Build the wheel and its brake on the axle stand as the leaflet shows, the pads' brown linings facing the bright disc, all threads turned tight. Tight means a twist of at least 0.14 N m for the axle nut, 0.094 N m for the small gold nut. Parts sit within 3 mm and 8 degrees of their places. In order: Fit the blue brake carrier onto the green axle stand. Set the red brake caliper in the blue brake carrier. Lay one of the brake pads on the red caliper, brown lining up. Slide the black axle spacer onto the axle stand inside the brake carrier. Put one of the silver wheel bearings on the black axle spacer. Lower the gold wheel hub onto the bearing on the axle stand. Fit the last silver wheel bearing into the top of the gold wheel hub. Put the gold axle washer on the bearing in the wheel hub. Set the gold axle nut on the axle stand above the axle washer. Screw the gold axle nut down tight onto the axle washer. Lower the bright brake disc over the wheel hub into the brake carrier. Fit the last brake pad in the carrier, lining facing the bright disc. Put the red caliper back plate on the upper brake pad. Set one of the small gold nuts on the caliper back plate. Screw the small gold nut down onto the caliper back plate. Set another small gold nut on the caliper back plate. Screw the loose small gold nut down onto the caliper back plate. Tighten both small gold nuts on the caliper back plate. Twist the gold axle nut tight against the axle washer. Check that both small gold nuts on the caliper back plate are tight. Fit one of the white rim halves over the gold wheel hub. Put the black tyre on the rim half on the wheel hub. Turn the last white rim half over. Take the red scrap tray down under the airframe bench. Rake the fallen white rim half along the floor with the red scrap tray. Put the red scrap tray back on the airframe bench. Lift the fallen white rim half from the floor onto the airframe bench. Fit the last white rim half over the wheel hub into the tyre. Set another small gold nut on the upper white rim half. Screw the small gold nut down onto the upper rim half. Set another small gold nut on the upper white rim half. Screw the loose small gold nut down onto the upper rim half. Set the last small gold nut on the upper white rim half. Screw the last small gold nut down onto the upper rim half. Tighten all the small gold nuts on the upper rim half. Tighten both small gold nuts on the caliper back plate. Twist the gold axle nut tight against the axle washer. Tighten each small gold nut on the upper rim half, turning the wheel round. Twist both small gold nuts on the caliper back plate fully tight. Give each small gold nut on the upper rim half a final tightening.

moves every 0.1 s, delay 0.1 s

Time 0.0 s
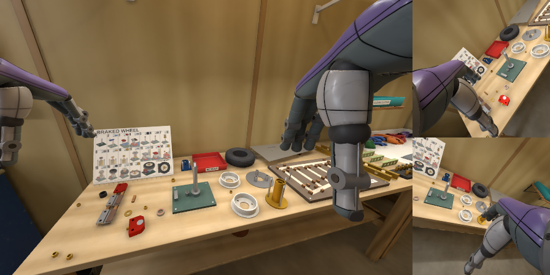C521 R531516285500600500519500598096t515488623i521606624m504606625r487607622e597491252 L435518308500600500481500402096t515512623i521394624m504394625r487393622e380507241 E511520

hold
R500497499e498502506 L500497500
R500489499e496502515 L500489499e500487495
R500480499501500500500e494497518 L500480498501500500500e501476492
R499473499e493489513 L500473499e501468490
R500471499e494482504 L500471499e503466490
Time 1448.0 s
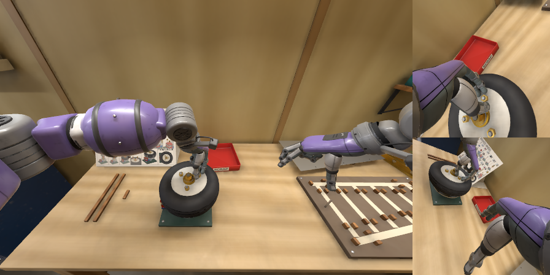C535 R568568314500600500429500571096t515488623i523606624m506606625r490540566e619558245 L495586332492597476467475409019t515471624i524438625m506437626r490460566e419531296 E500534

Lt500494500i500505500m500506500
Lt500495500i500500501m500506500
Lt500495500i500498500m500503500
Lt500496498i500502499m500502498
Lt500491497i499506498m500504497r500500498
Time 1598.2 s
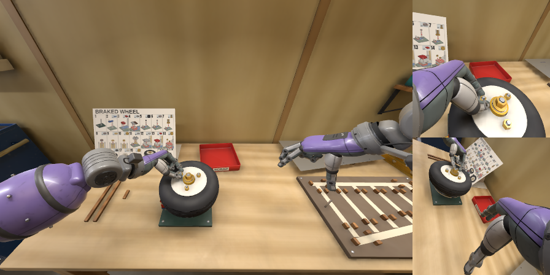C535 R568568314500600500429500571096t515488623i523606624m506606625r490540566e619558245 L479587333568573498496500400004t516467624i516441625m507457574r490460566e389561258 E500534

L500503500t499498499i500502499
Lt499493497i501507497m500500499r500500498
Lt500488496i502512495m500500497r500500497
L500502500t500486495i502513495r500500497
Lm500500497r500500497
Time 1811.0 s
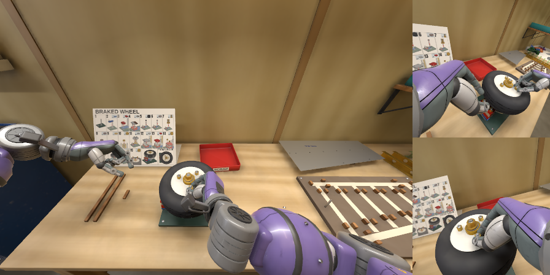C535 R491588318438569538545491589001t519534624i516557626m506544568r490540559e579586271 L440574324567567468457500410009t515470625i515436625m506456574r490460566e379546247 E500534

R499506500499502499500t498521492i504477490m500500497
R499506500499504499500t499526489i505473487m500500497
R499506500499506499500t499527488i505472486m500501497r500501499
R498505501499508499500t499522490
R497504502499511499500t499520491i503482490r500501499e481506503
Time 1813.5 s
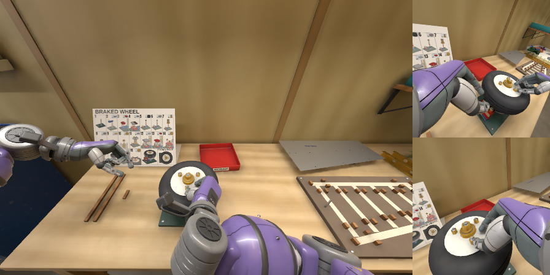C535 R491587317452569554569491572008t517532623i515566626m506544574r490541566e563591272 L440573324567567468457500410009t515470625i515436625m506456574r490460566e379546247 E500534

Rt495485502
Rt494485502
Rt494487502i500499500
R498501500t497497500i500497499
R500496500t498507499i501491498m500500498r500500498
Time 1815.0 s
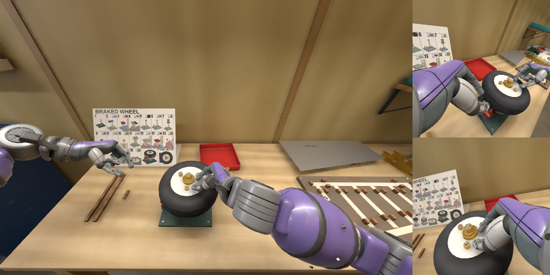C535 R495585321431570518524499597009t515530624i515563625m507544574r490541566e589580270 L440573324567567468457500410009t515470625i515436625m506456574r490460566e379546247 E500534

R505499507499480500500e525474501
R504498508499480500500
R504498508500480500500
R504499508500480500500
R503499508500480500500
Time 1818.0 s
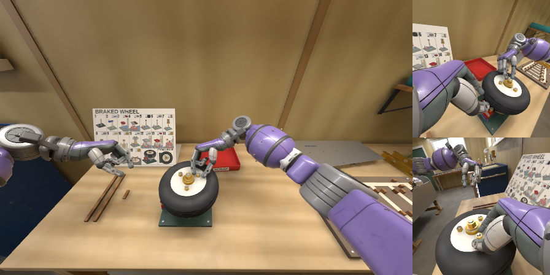C535 R495587332470569434406492533009t517529624i515564625m507544574r490541566e568560294 L440574324567567468457500410009t515470625i515436625m506456574r490460566e379546247 E500534

hold
Rt495500500
Rt494500500
hold
Rt493500500
Rt492500500
R499504499
Rt491500500
Rt491500500
Rt490500500
Rt490500499
Rt490501499
Rt496506499i501495500
Rt497505500
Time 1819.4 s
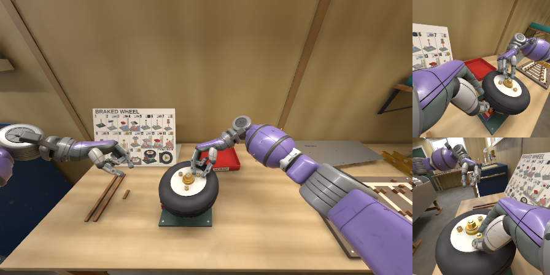C535 R495587333470569434406492533009t517530625i515564625m507544574r490541566e568560294 L440573324567567468457500410009t515470625i515436625m506456574r490460566e379546247 E500534

Rt497505500i500495500
Rt497504500i499500500
Rt496505500
Rt496502499i500497499
Rt496506498i501491498m500500499r500500499
Rt497511496i503485496m500500497r500500497
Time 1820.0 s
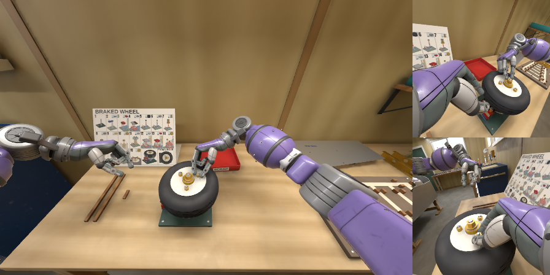C535 R495588333470569434406492533002t519535625i515561626m507544574r490541566e568560294 L440573324567567468457500410009t515470625i515436625m506456574r490460566e379546247 E500534

Rt498514495i503484495
Rt497514495m500500497r500500497
Rt497515495i502485494m500500497r500500497
Rm500500497
Rm500500497r500500497
hold
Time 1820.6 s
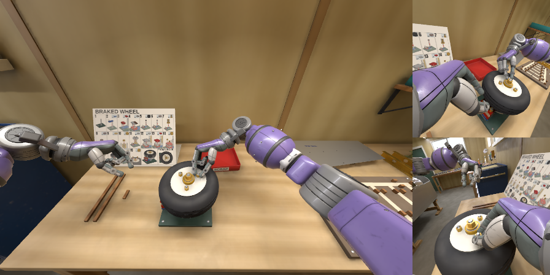C535 R495588333470569434406491533000t519536625i516558626m507544568r490541560e568560294 L440573324567567468457500410009t515470625i515436625m506456574r490460566e379546247 E500534

Rm500500497r500501497
R500503499500501500500t498523491i504477490m500500497
R500503499500504500500t499527488i505473487m500500497r500501498
R500503499500506500500m500501498r500501498
R501503499500508500500t500524489i505476488
R501503499500510500500r500501499e519504492
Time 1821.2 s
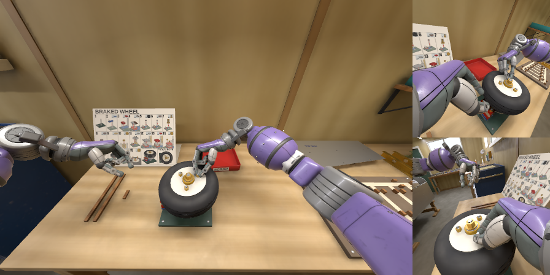C535 R495588332467569435408491537000t519539624i516555625m507544564r490542557e570561293 L440573324567567468457500410009t515470625i515436625m506456574r490460566e379546247 E500534

R501503499500511500500m500500499
R501503499500512499500
R500503498500513500500
R500503498500514500500
R501503498500514500500
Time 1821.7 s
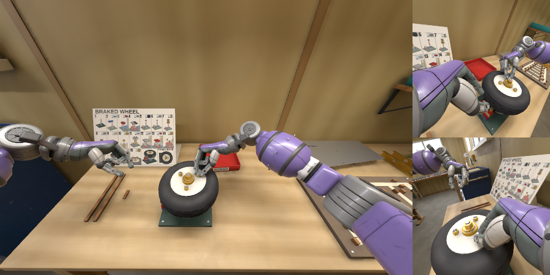C535 R496588332456569443416492554000t517540623i516555625m507545563r490543556e580563288 L440573324567567468457500410009t515470625i515436625m506456574r490460566e379546247 E500534

R500503498500511500500
R495504494500505500500
hold
Rt502521490i504480490
hold
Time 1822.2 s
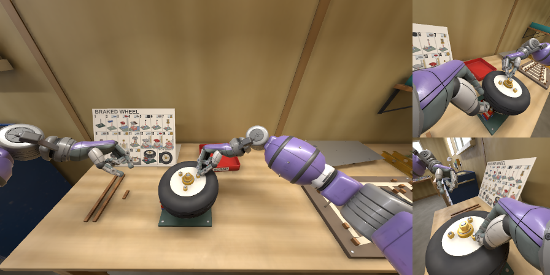C535 R497587333447569451426491566000t514543622i517549622m507545562r490543556e586564284 L440573324567567468457500410009t515470625i515436625m506456574r490460566e379546247 E500534

Rt504492504i498510504m499499512r500497510
Rt504491504i498512505m499498510r500497509
R500502499t504493504i498511505m500499506r500499505
Rt504494503i499507503m500500499r500501499
Rt504495503
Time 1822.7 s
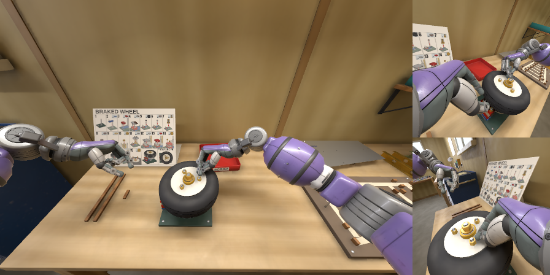C535 R496588332448569450425491566000t511554618i519540619m506543571r490540564e586565284 L440573324567567468457500410009t515470625i515436625m506456574r490460566e379546247 E500534

Rt505490504i498511504m500501500
R500502500t504482505i497519506m500500502r500499502
Rt503476505i497525507m500500502r500499504
Rt503476506i498525508m500500502
Rt502477506m500500502
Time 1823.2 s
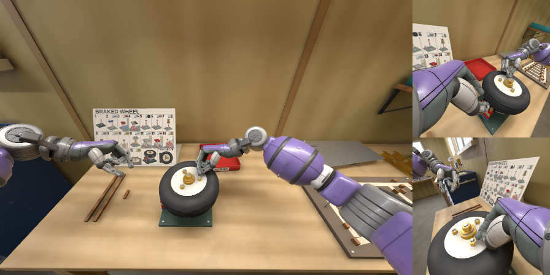C535 R495588332448569450425491566000t509551617i519542618m506544572r490540565e586564284 L440574324567567468457500410009t515470625i515436625m506456574r490460566e379546247 E500534

Rt502479506i500520507m500500502
Rt502483504i500508502
Rt500486503i499502500
Rt500486504
Rt499485504
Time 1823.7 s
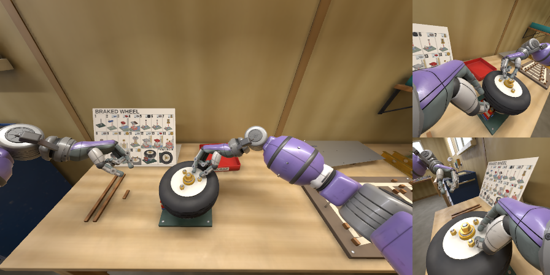C535 R496588333448569450426491566005t516535621i517566626m506544574r490540566e586564284 L440574324567567468457500410009t515470625i515436625m506456574r490460566e379546247 E500534

Rt499484504
Rt498485504
R500503497t497486503i499500500
Rt496488502
Rt495489501
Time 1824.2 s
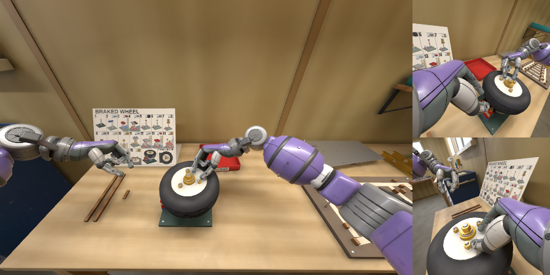C535 R496587333448569450425491566012t519527625i516566626m506544574r490540566e586564284 L440574324567567468457500410009t515470625i515436625m506456574r490460566e379546247 E500534

Rt494490501i499500500
R500501498t493491501i499499500
R500496499
R501493500500502499500t493492500
R502492500499508499500t494495499
R503494499497513498500t500504499
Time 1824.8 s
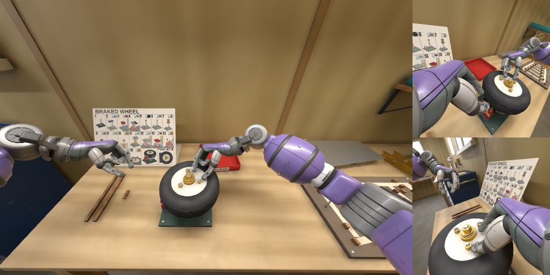C535 R496586332448569450426492567019t513520626i515565626m506544574r490540566e586563285 L440574324567567468457500410009t515470625i515436625m506456574r490460566e379546247 E500534

R505497497496516497500t503508499
R505499496497518497500t504508499
R504501496498519498500e521490489
R504500495498519499500
R503499494498518499500
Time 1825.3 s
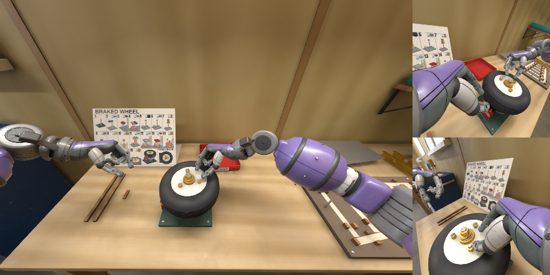C535 R497584332438570464448499585012t515528625i515565626m506544574r490540566e596560280 L440573324567567468457500410009t515470625i515436625m506456574r490460566e379546247 E500534

R502500493499519500500
R501500493500520500500
R501500492500519500500
R500500493500519500500
R499501493500519500500
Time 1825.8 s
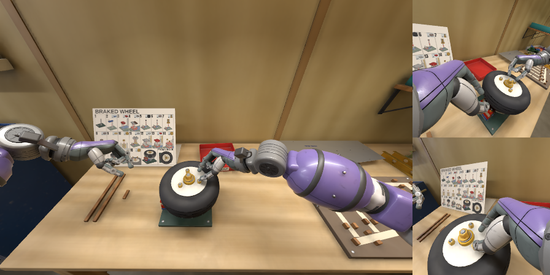C535 R498584329430570485479500598011t515528624i515565626m506544574r490540566e602560274 L440573324567567468457500410009t515470625i515436625m506456574r490460566e379546247 E500534

R499501494501520500500
R499501494502519500500e490518497
R498500494503519500500e486519499
R496500493504519499500e481521501
R496500494505519499500e477522502
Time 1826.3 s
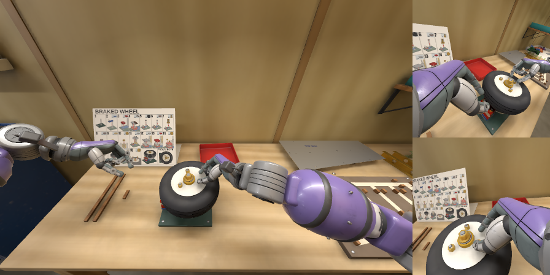C535 R498584326429570511513498599011t515528624i515565626m506544574r490540566e598569271 L440573324567567468457500410009t515470625i515436625m506456574r490460566e379546247 E500534

R496502495505516499500
R498506496503511499500
R499507498501506500500
R500505499
hold
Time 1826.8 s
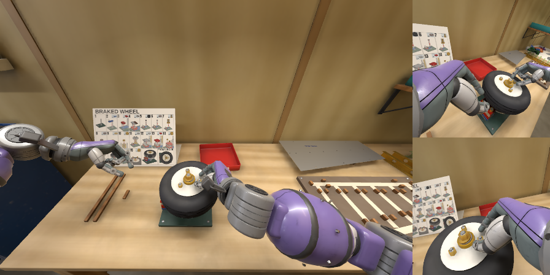C535 R496586325435569532537492593011t515528624i515565626m506544574r490540566e589578271 L440573324567567468457500410009t515470625i515436625m506456574r490460566e379546247 E500534

R500501500
hold
hold
R500503500500501500500
R500505500500502500500
R500506499
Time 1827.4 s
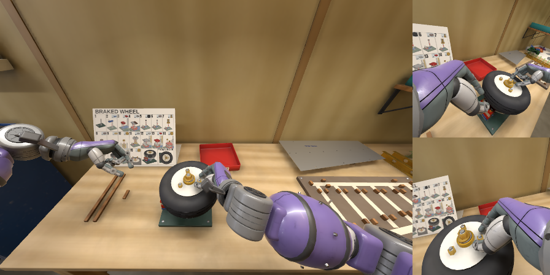C535 R496587325435569533538492592011t516529624i515565626m506544574r490540566e589579271 L440573324567567468457500410009t515470625i515436625m506456574r490460566e379546247 E500534

R499506500t498500500
R499505501500500499500
Rt496498501
Rt495498501
Rt494497500i500500499
Rt493497500
R500504500t492497500
R501504500t491497501
